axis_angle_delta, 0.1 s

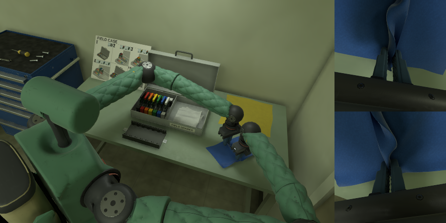R 728 -352 864, 3 4 -100, 93 -35 1, 5. L 763 -255 865, -2 -4 -100, -94 35 0, 11. Base. Camera -61 -563 1835, 54 50 -68, 70 -71 3

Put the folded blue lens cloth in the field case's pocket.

right position: 0.0 0.0 -0.4; rotation: 0.40 0.85 -0.36 0.1; gripper: 0.0
left position: 0.0 0.1 -0.3; rotation: 0.84 -0.50 -0.18 0.1; gripper: 0.6
base: 0.0 0.0 0.0
